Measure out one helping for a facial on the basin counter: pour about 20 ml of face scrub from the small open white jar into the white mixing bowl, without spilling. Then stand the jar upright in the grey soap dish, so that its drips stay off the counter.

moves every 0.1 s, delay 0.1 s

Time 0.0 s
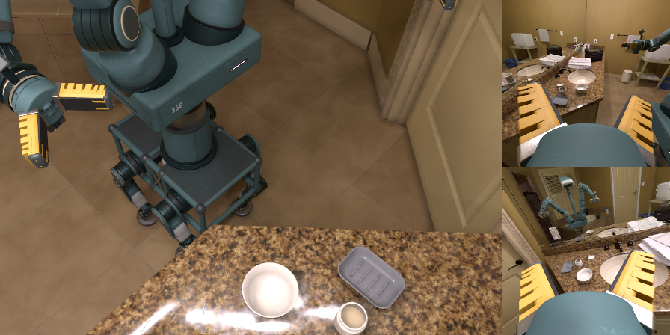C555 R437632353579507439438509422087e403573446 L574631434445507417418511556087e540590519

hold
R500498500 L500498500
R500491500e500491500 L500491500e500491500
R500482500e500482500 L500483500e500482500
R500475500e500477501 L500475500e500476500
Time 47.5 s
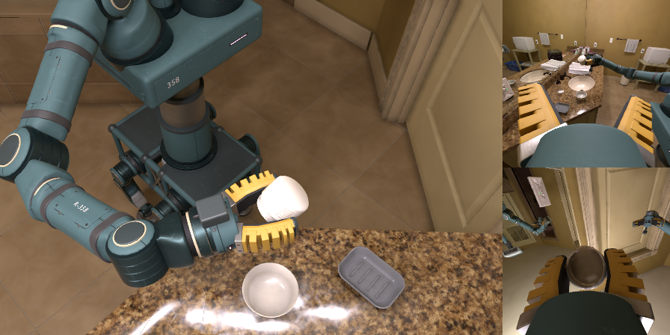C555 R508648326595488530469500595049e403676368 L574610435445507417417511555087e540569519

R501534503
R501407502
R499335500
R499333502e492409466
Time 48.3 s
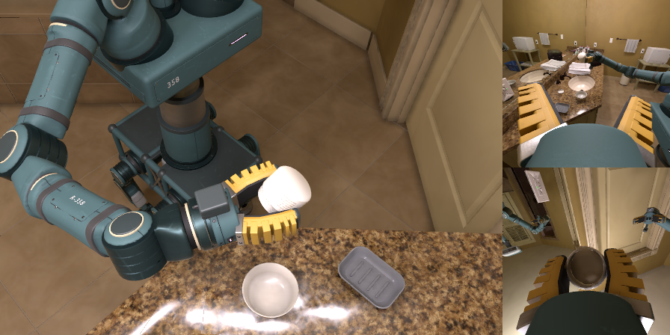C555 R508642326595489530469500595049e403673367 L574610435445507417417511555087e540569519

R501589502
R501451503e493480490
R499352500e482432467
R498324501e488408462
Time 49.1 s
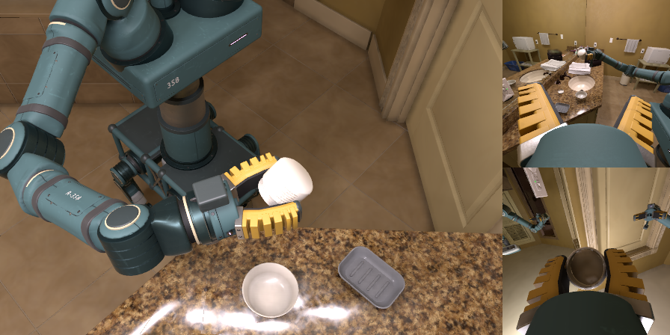C555 R508635327595489531469501595049e403668365 L574610435445507417418511556087e540568519

R500631501e520559529
R502509504e502505503
R501404502e486458478
R498406501
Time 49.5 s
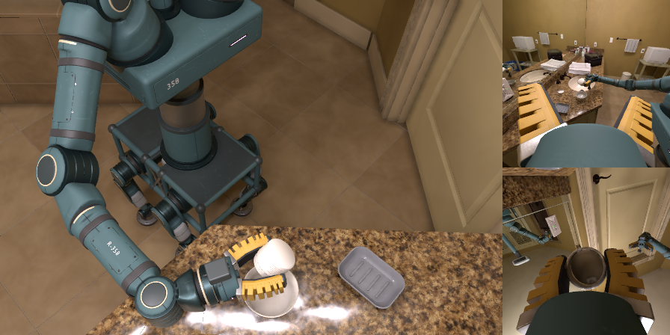C555 R508680326594486530469499595049e408692376 L574610434445507417417511556087e539569519

R499465501
R501497499501500499500
hold
hold
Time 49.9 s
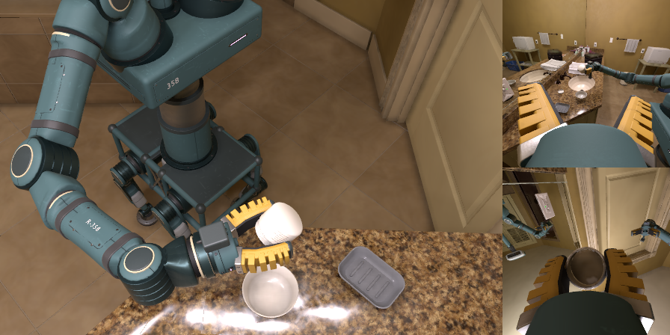C555 R508656326594488531469500595049e404681370 L574610434445507417417511556087e540569519

hold
hold
hold
hold
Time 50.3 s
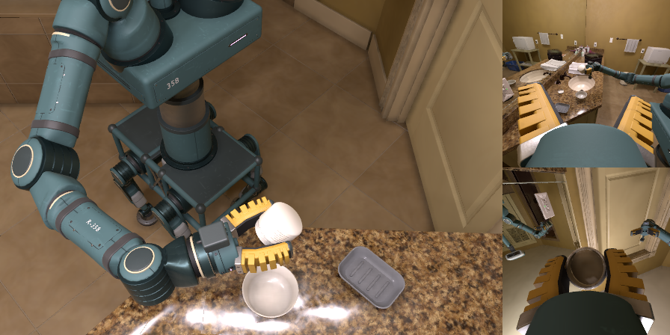C555 R508656326594488531469500595049e404681370 L574610434445507417418511556087e539569519

hold
hold
R500431498
R500377499
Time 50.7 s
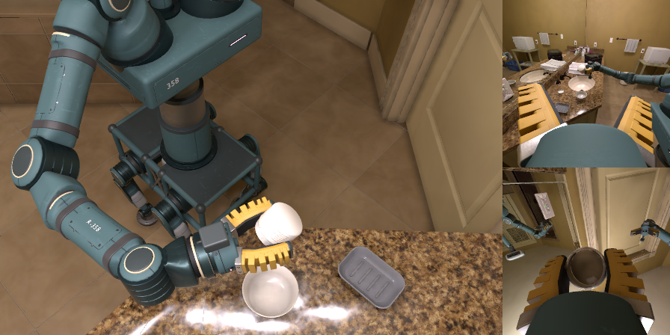C555 R508656326594488531469500595049e404681370 L574610434445507417418511556087e540569519

R500450503
R500580502e502549517
R499664495e511593535
R500676496e523583538
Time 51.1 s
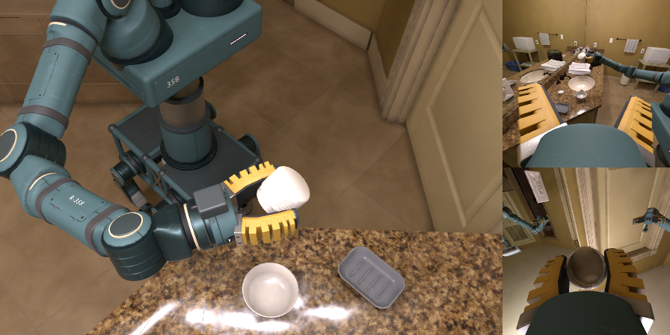C555 R508642327595488531469501595049e403673367 L574610436445507417417511555087e540569519

R501574503
R501436505
R500346501
R499329500e490408463
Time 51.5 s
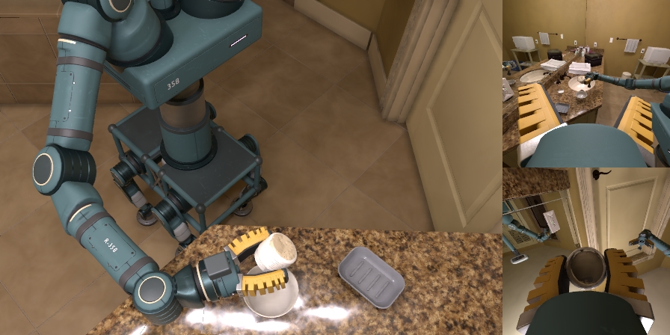C555 R508672326594487531469500595049e406688374 L574610434445507417418511556087e539569519

R500402501
R501531501
R499638498
R499676496e518589539
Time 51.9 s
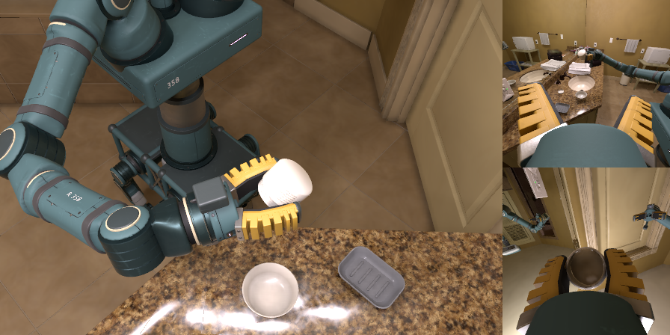C555 R508636327595489531469501595049e403669366 L574610435445507417418511556087e540569519

R500625500
R502494504
R501378501
R499330501e484412461
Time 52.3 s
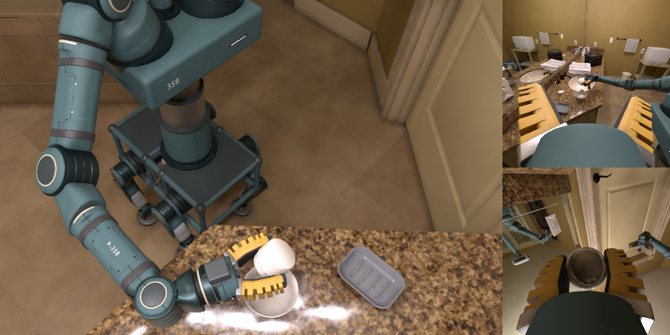C555 R508679326594486530469499595049e408691375 L574610434445507417418510556087e540568519

R499355501e495421471
R501478501e500490496
R500602499e503561522
R498672496e512594537
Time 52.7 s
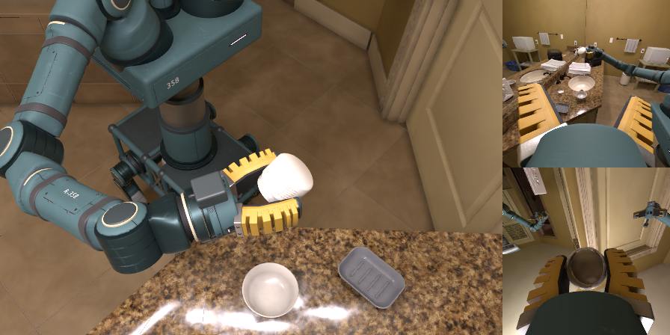C555 R508630327594490531469501595049e404665364 L574610435445507417418511556087e540568519

R500660498e522573535
R502550503e507520510
R502417503e487462481
R499337500e480420463
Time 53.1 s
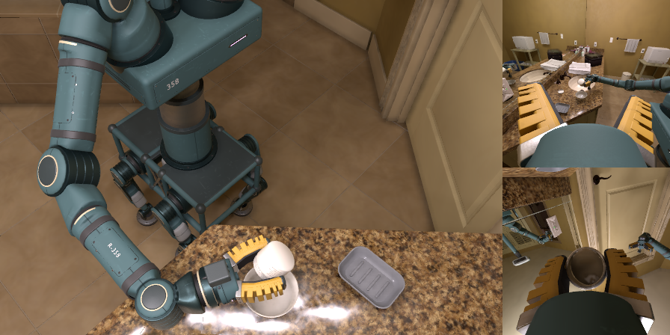C555 R508684326594486530469499595049e409694377 L574610434445507417418510556087e539569519

R498331501e492408464
R500426501
R501555500
R499653497
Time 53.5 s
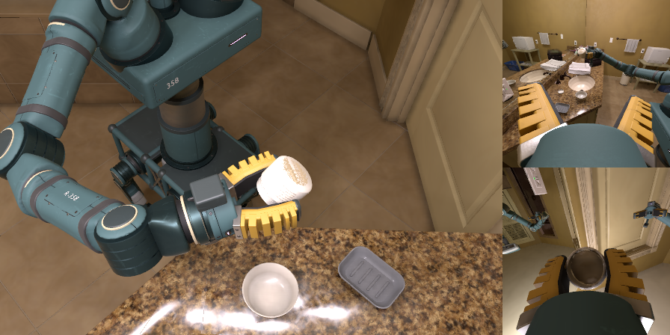C555 R508632327595489531469501595049e404671366 L574610435445507417418511556087e540568519

R499676497e520586539
R501599502
R502469504
R500361501
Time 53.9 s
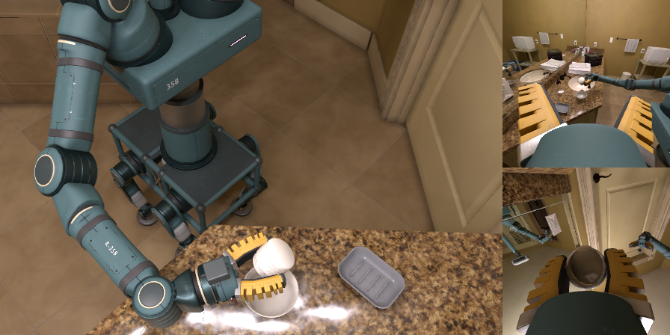C555 R508685326594486530469499595049e409694377 L574610434445507417418511556087e539569519

R498329501e485410463
R500378502e497434476
R502501501e501504501
R500622498e504571526
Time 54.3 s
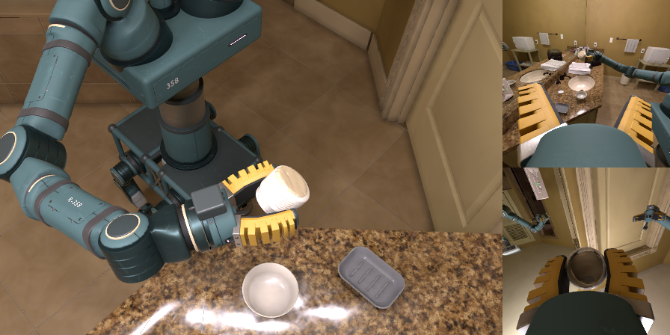C555 R508628327594489531469501595049e404667365 L574610435445507417418511556087e540568519

R498675496e514592538
R500644500e520564532
R502524503e503510505
R501397502e485453476
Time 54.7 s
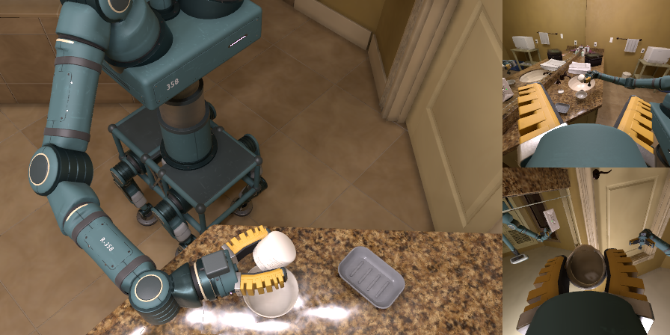C555 R508683325594486530469500595049e408693376 L573610434445507417418511556087e539569519

R498331500e481415461
R499341502e493411467
R501453501e499475491
R501581499e502549517
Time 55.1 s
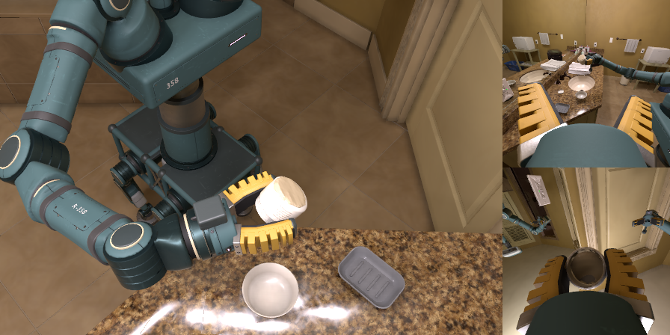C555 R508631326594489531469500595049e404666365 L573610435445507417418511556087e540568519

R498664496e509592535
R499674498e522582538
R501573502
R502443503
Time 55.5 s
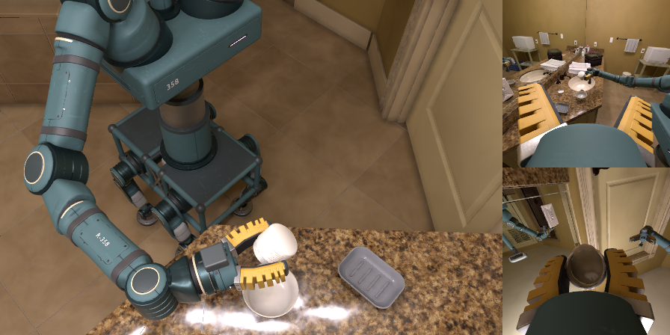C555 R508679325594486530469500595049e408691375 L573610434445507417418511556087e539569519

R500390502
R499436503
R500486500
R501501498
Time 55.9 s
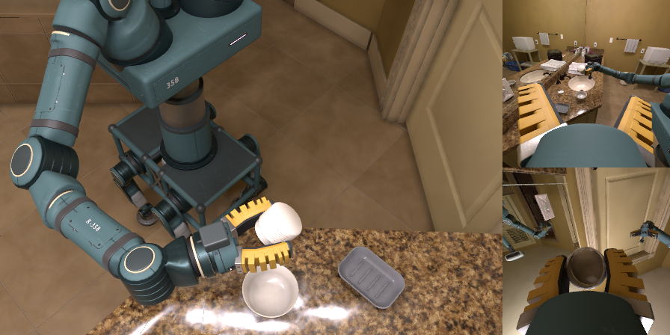C555 R508656327594489531469500595049e404680370 L573610435445507417418511556087e540568519

hold
hold
hold
hold
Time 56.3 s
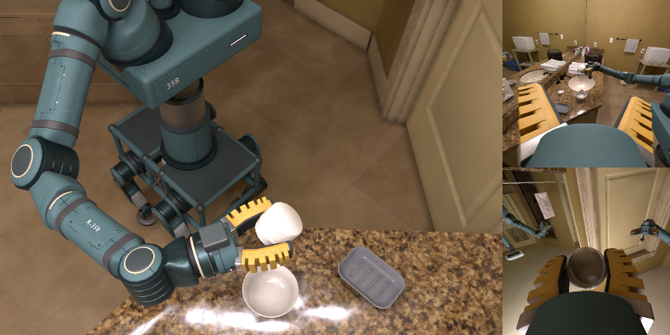C555 R508656326594488531469500595049e404680370 L573610435445507417418511556087e540569519

hold
hold
hold
R500488499501500497500
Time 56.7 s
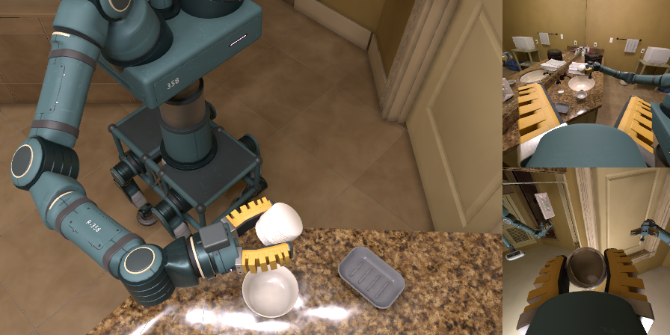C555 R508656326594488531469500595049e404680370 L574610434445507417418511556087e540569519

R499478499502500494500
R499479500503500491500
R499477500503500489500
R500429499503500491500
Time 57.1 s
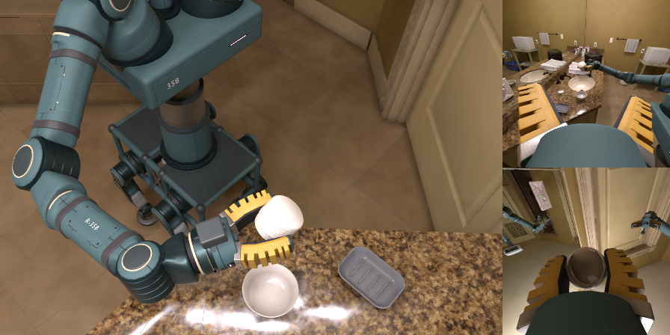C555 R508650326593480530469500595049e405681370 L574610434445507417418511556087e540569519

R500380499e509446477
R500445503e509480490
R500567502e506546518
R500652496e505583537
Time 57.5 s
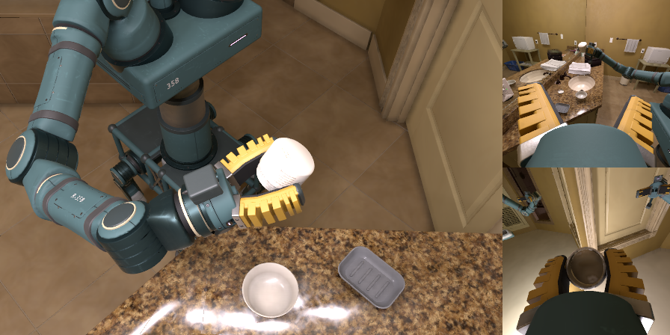C555 R508625327592474530469500595049e409677368 L574610435445507417418511555087e540568519

R500666496
R500611502
R501495504
R500394500e488458474
